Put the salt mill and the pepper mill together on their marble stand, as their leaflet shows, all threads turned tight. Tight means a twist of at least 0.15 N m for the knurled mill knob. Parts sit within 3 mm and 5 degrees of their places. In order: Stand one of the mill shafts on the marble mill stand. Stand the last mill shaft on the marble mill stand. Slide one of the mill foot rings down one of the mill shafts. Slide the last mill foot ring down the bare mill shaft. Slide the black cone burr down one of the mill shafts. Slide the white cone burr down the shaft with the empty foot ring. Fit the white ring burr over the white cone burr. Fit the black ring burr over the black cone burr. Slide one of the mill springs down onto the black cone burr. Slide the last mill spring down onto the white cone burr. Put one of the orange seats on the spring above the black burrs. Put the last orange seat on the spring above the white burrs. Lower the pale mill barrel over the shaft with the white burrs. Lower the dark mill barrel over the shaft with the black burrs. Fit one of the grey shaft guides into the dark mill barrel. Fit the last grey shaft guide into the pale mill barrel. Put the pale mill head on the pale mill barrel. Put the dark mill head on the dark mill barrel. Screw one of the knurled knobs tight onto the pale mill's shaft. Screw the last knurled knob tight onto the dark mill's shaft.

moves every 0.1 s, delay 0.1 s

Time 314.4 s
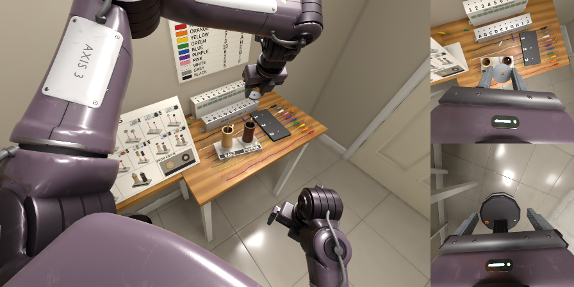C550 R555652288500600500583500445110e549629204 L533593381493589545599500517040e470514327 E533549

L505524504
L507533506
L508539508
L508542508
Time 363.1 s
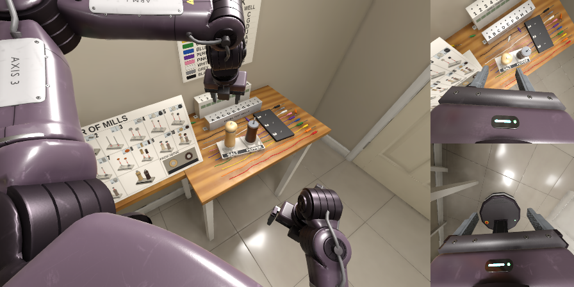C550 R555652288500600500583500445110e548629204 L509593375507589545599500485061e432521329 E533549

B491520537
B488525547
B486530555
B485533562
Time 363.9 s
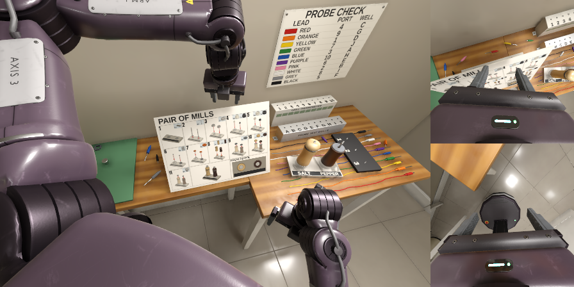C550 R555652288500600500583500445110e549629203 L509594375507589544599500485061e433521328 E533549

B480539577
B481538574
B482537570
B483534565
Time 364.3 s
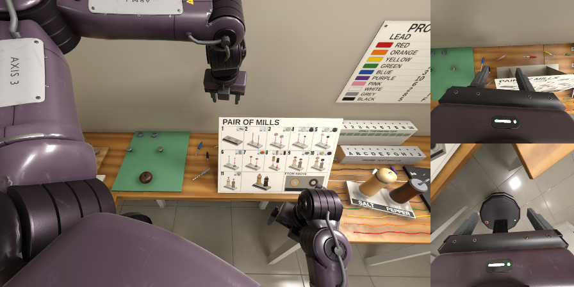C550 R556652288500600500583500445110e550629203 L510593375507589544599500485061e434521328 E533549

B485530559
B488526551
B490522542
B493517532
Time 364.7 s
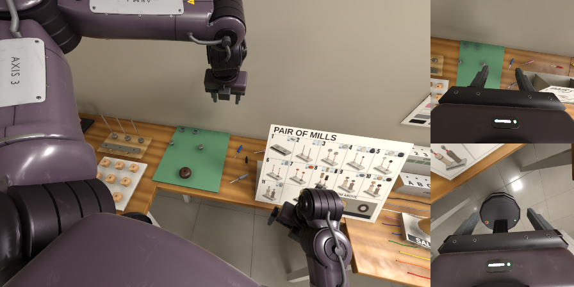C550 R556652288500600500583500445110e550629203 L510593375507589545599499484061e435521329 E533549

B495511521
B498505510
hold
hold
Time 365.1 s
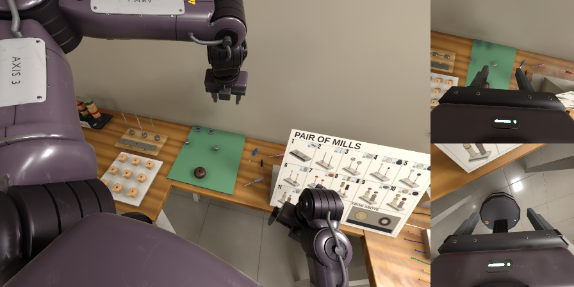C550 R556652288500600500583500445110e550629203 L510593375507589545599500484061e435521329 E533549

hold
hold
hold
hold
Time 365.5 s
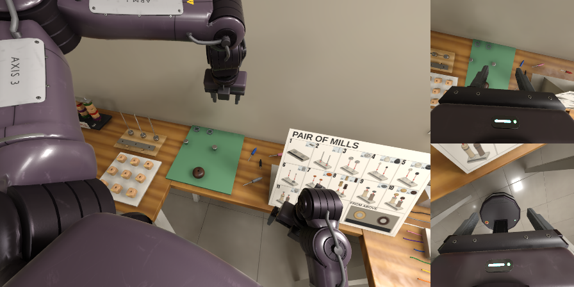C550 R556652288500600500583500445110e549629203 L509593375507589545599500485061e434521329 E533549

hold
hold
L501505502
L500512508
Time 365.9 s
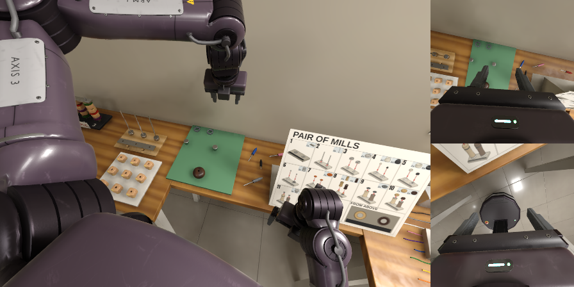C550 R556652288500600500583500445110e549629204 L509594376507589545599500485061e434522329 E533549

L500523515500501500500
L500532520
L497541519500502500500
L495545515e500525509
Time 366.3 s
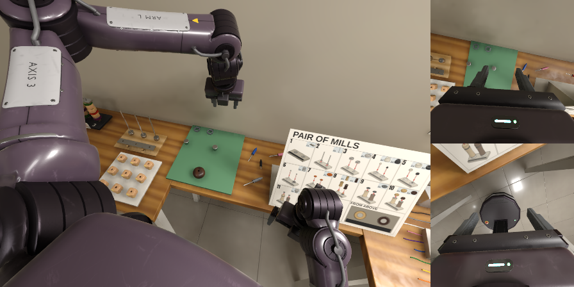C550 R556652288500600500583500445110e549629203 L509608384508590544599500483061e435528332 E533549

L490546504501502500500e494527507
L485546493501502500500
L482543482e482526500
L479540475501502500500e478526497
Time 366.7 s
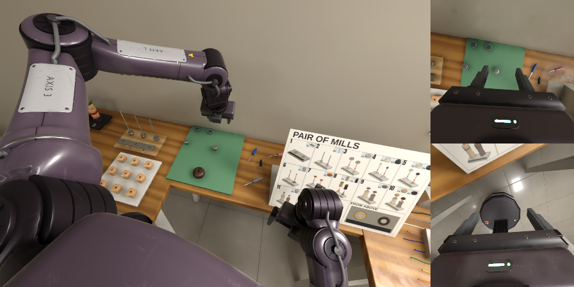C550 R556652288500600500583500445110e549629203 L503629382509589544598500481061e430539334 E533549

L479536470e475524493
L479533466500501499500e476523492
L478530464500501500500
L478528463500501500500
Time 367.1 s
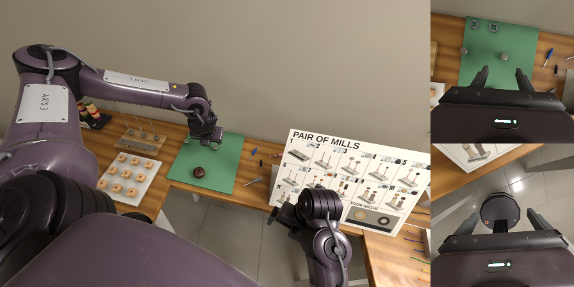C550 R556652288500600500583500445110e550629203 L493644369510589544598500478061e420549330 E533549

L480524464500501500500e478517488
L482520467
L486515475500501500500
L491510483
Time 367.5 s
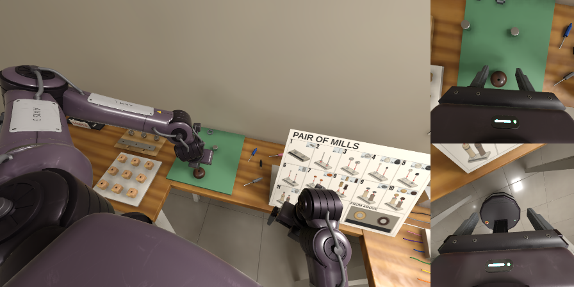C550 R556653288500600500583500445110e550629203 L486654355510589544597500477061e412555325 E533549

L495506489
L497503493e495506496
L498501496
hold
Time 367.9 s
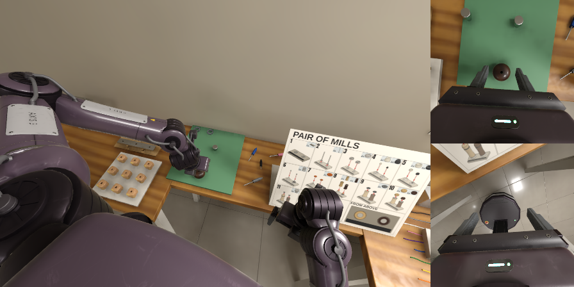C550 R556652288500600500583500445110e550629204 L484656352511589544597500477061e409556323 E533549

hold
hold
hold
L501504499
L501510499
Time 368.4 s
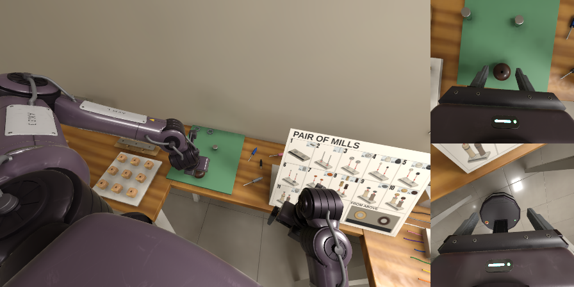C550 R556652288500600500583500445110e550629204 L484656352511589544597500477061e409556324 E533549

L501517499
L501521498
L501518498
L501513498500500500485
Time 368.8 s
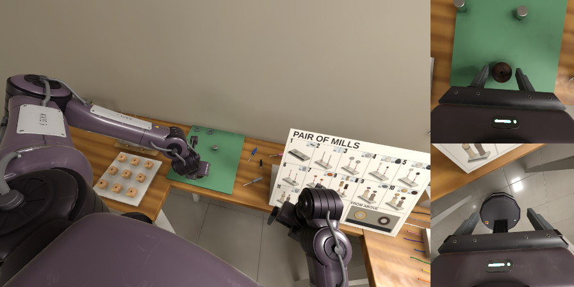C550 R556652288500600500583500445110e550629204 L484665352510589544597500477061e413559326 E533549

L500508498
L500504499
hold
hold
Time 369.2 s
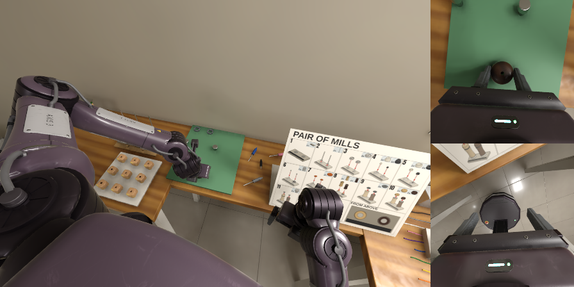C550 R556652288500600500583500445110e550629204 L484667353510589544597500477050e414560327 E533549

hold
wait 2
L500493498
L500484499
L503472502
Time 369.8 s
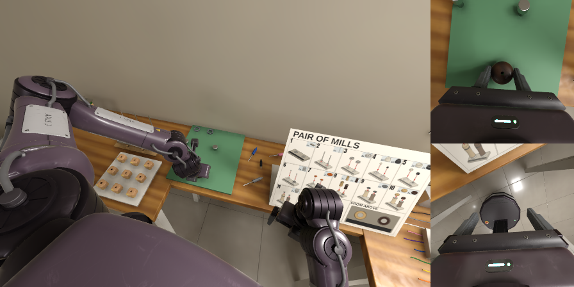C550 R556652288500600500583500445110e550629204 L484664352510589544597500477050e412559325 E533549

L507464505500499500500
L513458510500497500500
L518455514500496500500e516485511
L521454516500496501500
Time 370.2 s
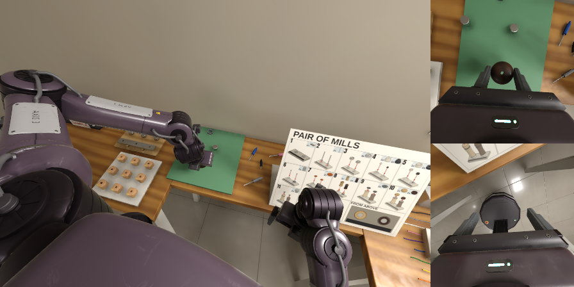C550 R556652288500600500583500445110e550629204 L489647357510589544598499480050e414554327 E533549

L522454517501496501500
L521454517500496500500
L520454516500496500500e522480510
L520454516500496500500e526472509
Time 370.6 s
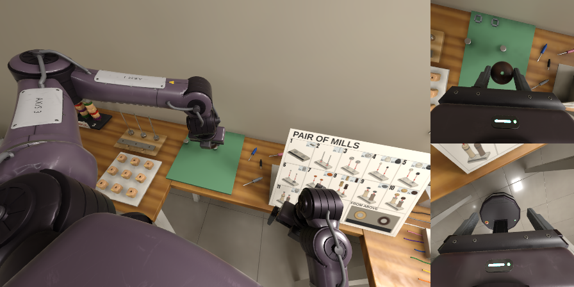C550 R556652288500600500583500445110e550629203 L498627365507589545599499486050e423547332 E533549

L521454516500496501500e527463506
L521454516500496501500e529458502
L521454515501496500500e528459498
L519457514501496500500e526461494
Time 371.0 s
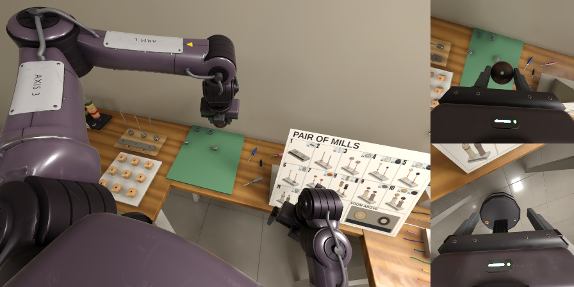C550 R556652288500600500583500445110e549629203 L507607372504589545600500492050e434529332 E533549

L515462513500497500500e523470494
L512471510500498500500e518479495
L509480506500498500500e514484495
L506487503e510489496
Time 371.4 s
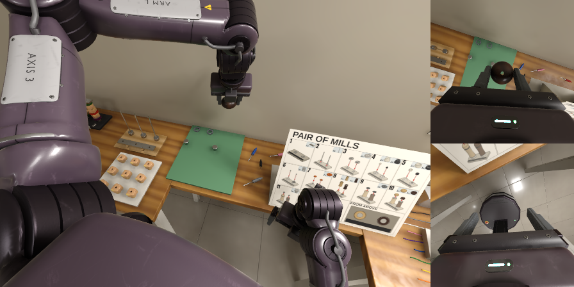C550 R556652288500600500583500445110e549629203 L513594377502589545600500496050e442518329 E533549

L503492501
L501497500501500500500
hold
L500499498
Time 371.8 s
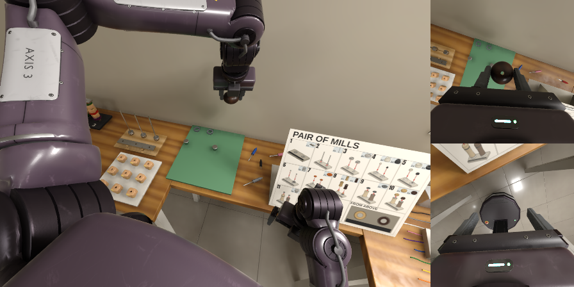C550 R556652288500600500583500445110e549629203 L514593378502589545600500496050e443517329 E533549

hold
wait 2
B501499498
B502495490
B504489479
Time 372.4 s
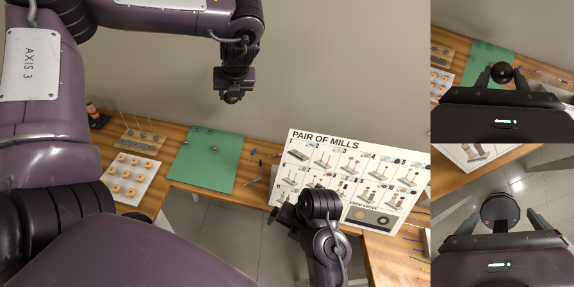C550 R556652288500600500583500445110e550629203 L514592378502589545600500496050e444517329 E533549

B507484469
B509479459
B510474449
B511470442
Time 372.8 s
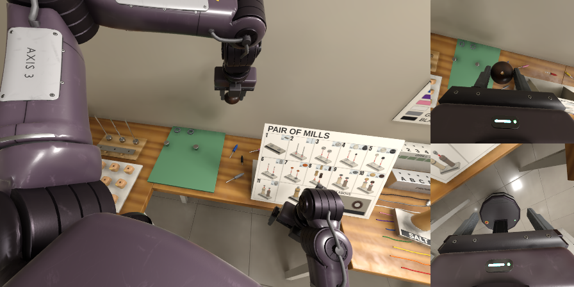C550 R556652288500600500583500445110e550629203 L514593378502589545600500496050e444517328 E533549

B513466435
B513464430
B514462426
B514460424
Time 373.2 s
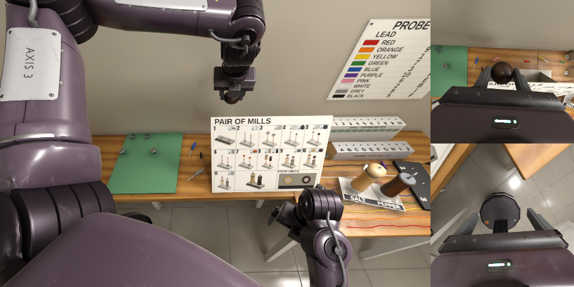C550 R556652288500600500583500445110e549629203 L514593378502589545600500496050e443517328 E533549

B514459422
B514461423
B514462425
B513463429
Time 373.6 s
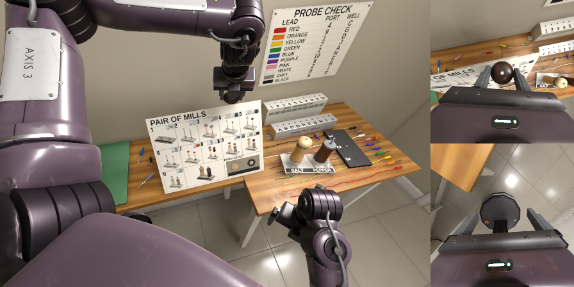C550 R555652288500600500583500445110e549629203 L513592378501589545600500496050e442517329 E533549

B513466435
B512470442
B510474448
B508478457
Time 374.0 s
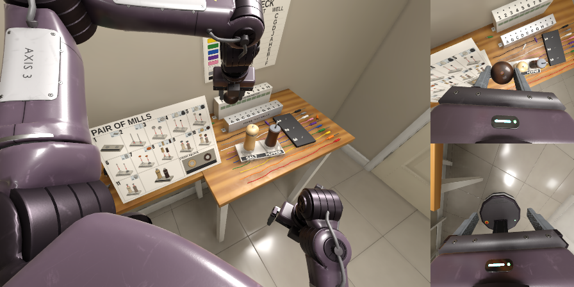C550 R555652288500600500583500445110e548629203 L513592378501589546600500496050e442517329 E533549

R498499499 B507484467
B505489478
B502494488
hold
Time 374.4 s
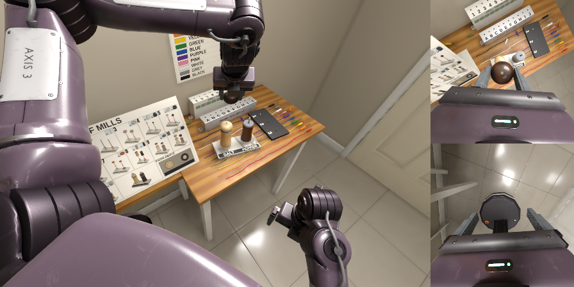C550 R555652288500600500583500445110e548629203 L513592378501589546600500497050e441517329 E533549

hold
hold
hold
hold
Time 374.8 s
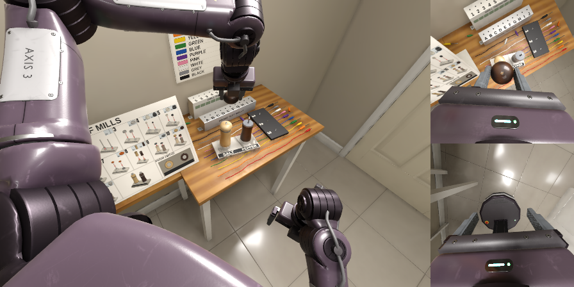C550 R556652288500600500583500445110e550629203 L514592378502589545600500496050e443517329 E533549

hold
hold
hold
hold
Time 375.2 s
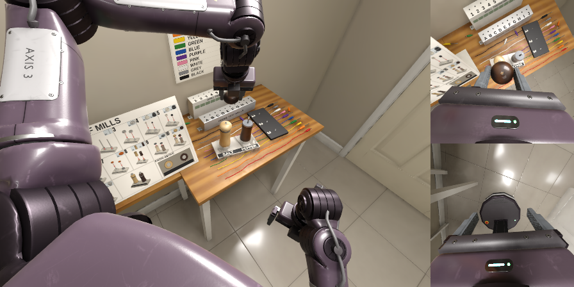C550 R555652288500600500583500445110e549629203 L514592378502589545600500496050e443517329 E533549

hold
L505502503
L510506508500499500500
L517512515500497500500
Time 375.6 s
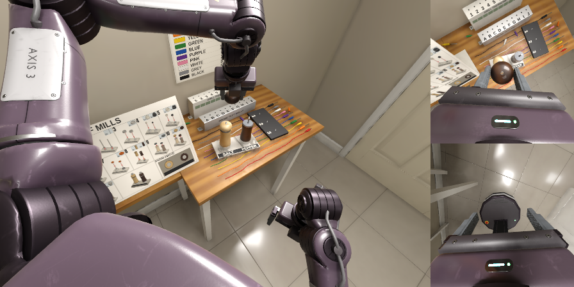C550 R556652288500600500583500445110e550629204 L516594380501589545600500497050e446518330 E533549

L525517522501496500500
L530522525501495500500
L531526525500494500500
L529531519500494500500
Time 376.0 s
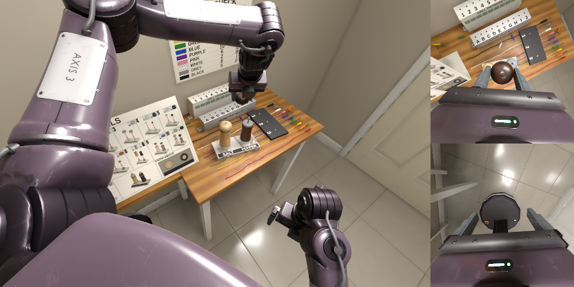C550 R555652288500600500583500445110e549629203 L528604391497589545600500505050e463523333 E533549

L526535510501493500500
L519534498501493499500
L512531489501493499500e524517499
L506523487501495500500
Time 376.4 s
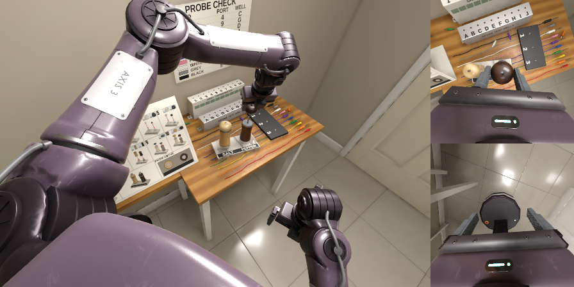C550 R555652288500600500583500445110e549629203 L536619392493589545599500516050e477532333 E533549

L502515489500497500500
L500509493
L500505497
hold
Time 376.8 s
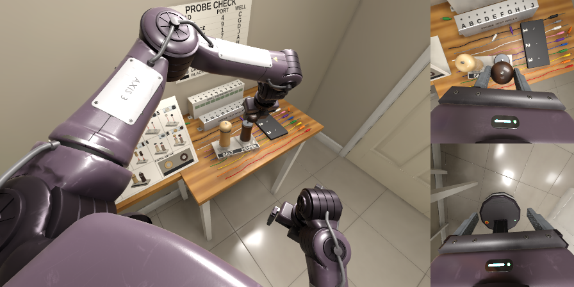C550 R555652288500600500583500445110e549629203 L537625389492589544598500518050e479535333 E533549

L499500499
hold
L499499498
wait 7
L499499500
L499500502
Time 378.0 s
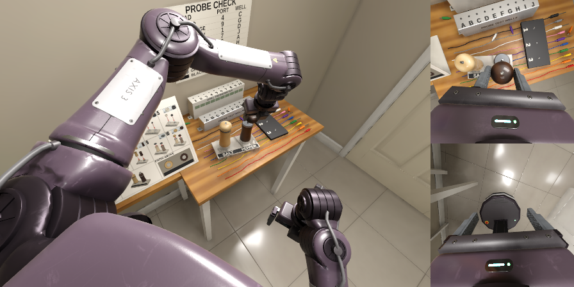C550 R555652288500600500583500445110e549629203 L537625389492589544598500518050e479535333 E533549

L499500503
L499500503
L499500503
L499500504
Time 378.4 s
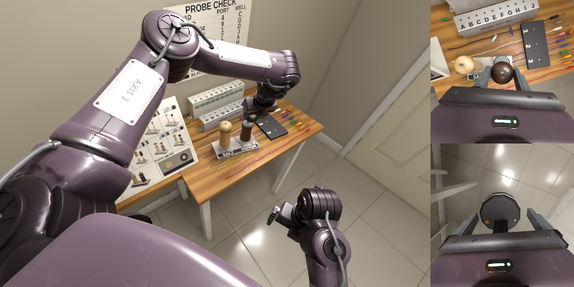C550 R555652288500600500583500445110e549629203 L537625391492589544598500518050e479536333 E533549

L499500504
L499500503
L499499503
L498499504
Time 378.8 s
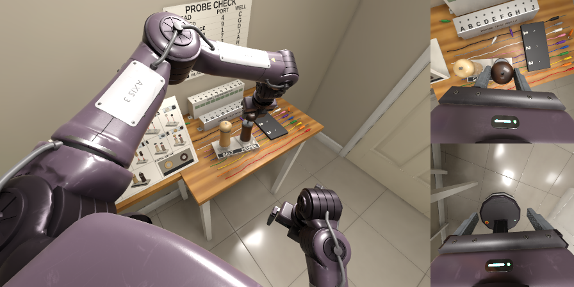C550 R555652288500600500583500445110e549629203 L536626393492589544598500518050e480537333 E533549

L498500504
L499500504
L499500503
L499501503
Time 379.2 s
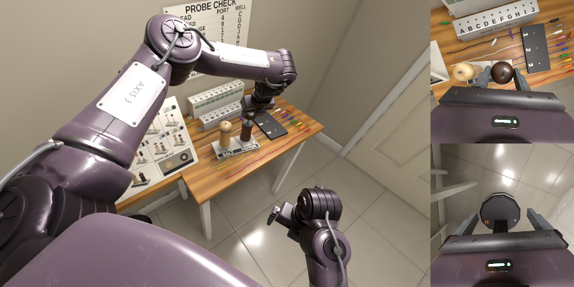C550 R555652288500600500583500445110e549629203 L536626396492589544598500518050e480537333 E533549

L499502502
L499503501
L499504500501500500500
L499504499
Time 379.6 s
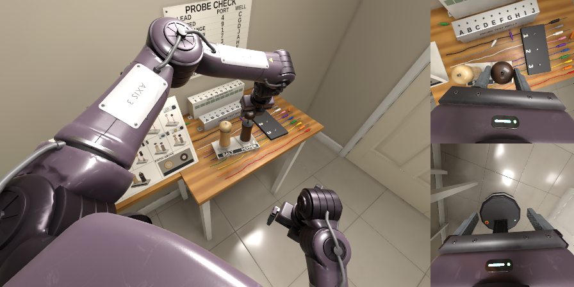C550 R555652288500600500583500445110e549629203 L536628397492589544598500518050e480539333 E533549

L500502498
hold
hold
hold
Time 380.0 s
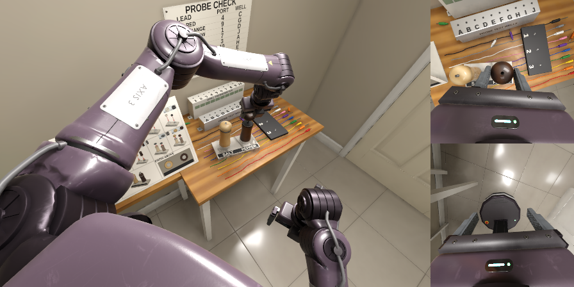C550 R555652288500600500583500445110e549629203 L536629397492589545598500518050e481539333 E533549

hold
hold
L498498499
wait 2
L500499498
hold
L500500498
L500505498
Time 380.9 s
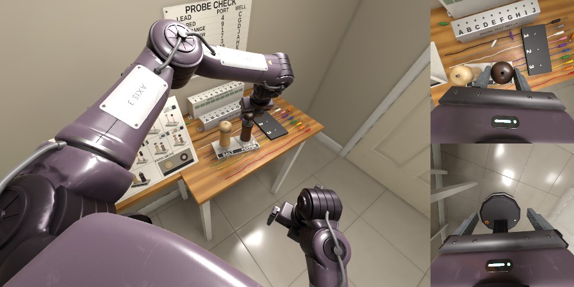C550 R555652288500600500583500445110e549629203 L536629397492589545598500518050e480539334 E533549

L500510499
L499513499e503516502
L499513498e500519503
L499510498e502515502
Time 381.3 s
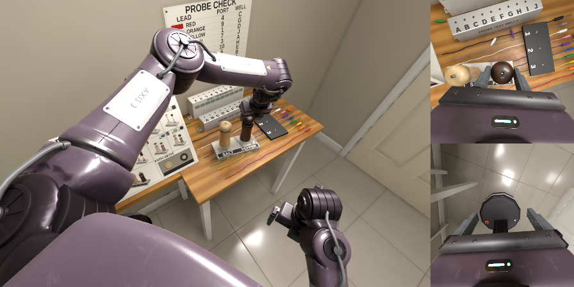C550 R555652288500600500583500445110e549629203 L535634397492589545598500518050e480544334 E533549

L500505499500500500511e502510500
hold
hold
hold
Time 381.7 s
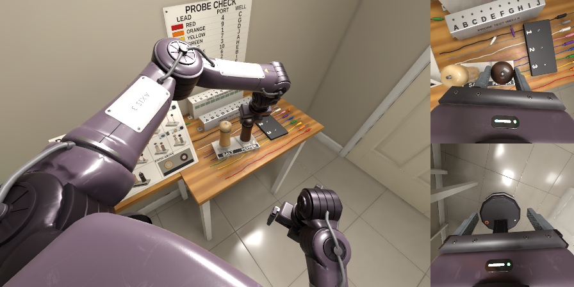C550 R555652288500600500583500445110e549629203 L536636397492589545598500518051e480546335 E533549

hold
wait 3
R500497499 L499497498
R500491499e500492503 L499491498e503494499
R500483499e500483502 L500483499e503486499
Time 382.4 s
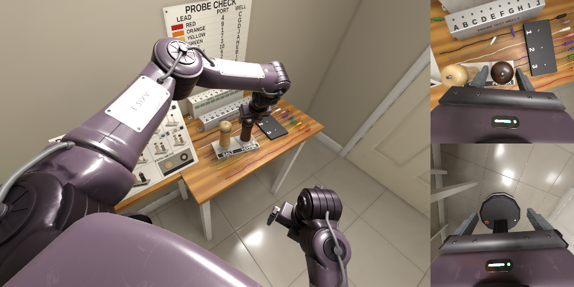C550 R555652288500600500583500445110e549628203 L535635397492589545598500518061e480545335 E533549

R500477499e500478503 L500476499e503480499
R500474498e500479504 L499473498e502479499
R499475499e500480504 L499474498e502480499
R499478499e499480503 L500478498e503482499
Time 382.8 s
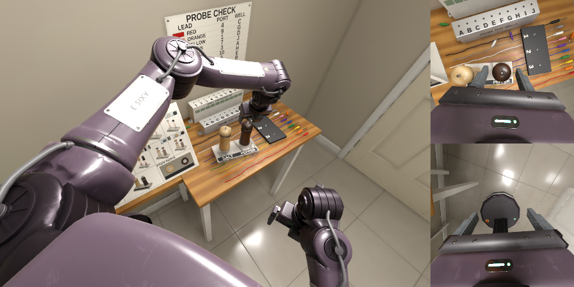C550 R555650288500600500583500445110e549627204 L536634397492589545598500518061e479544335 E533549

R500480499e499480502 L500480499e504482499
R501485499e500480500 L500484499e505484499
R500492499e500486500 L500491498e504491499
R500498498
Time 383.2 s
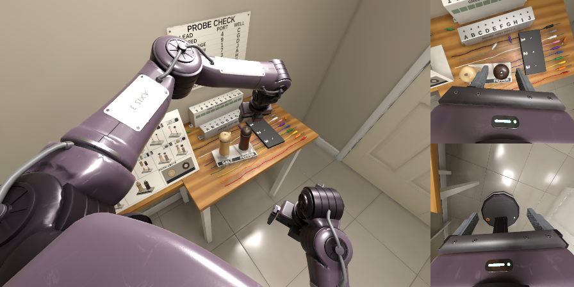C550 R555652288500600500583500445110e549628203 L536635397492589545598500518061e480546335 E533549

hold
hold
hold
L497496495499498500475
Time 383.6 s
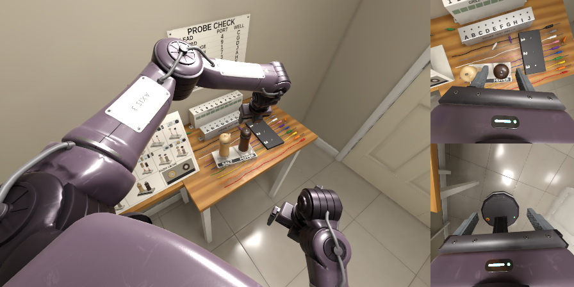C550 R555652288500600500583500445110e549629203 L536636397492589545598500518061e480546335 E533549

L493493491499494500500
L489490484498490499500
L486487479496486499500
L484484476496484499500
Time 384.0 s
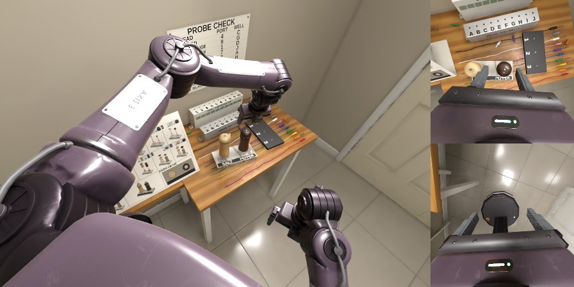C550 R555652288500600500583500445110e549629203 L532633392488590541596500529047e477544335 E533549

L483483474496482498500e494488500
L482483473495482498500e494481498
L482483473495482498500e495479497
L483483473496481498500e493481497
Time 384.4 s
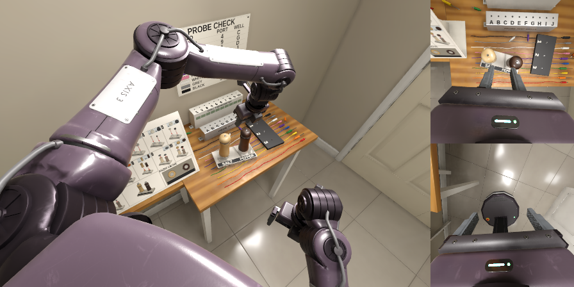C550 R555652288500600500583500445110e549629203 L525626382481593531585500553036e473536335 E533549

L483483474496481497500e492481497
L483483474496482497500e490477495
L484483474496482497500e489478494
L485484475497483497500e488481495
